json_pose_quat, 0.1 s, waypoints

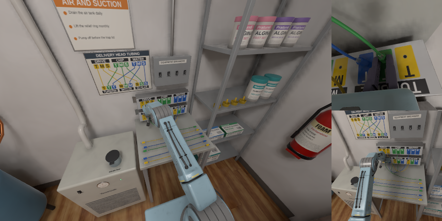R 822 87 73, 51 0 -86, 1 100 0, 13. Camera 22 160 735, 77 -23 -59, -29 -96 0
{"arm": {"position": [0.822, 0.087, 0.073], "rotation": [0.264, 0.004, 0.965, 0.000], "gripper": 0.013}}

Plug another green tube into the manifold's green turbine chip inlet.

{"arm": {"position": [0.824, 0.087, 0.073], "rotation": [0.273, 0.002, 0.962, 0.000], "gripper": 0.023}}
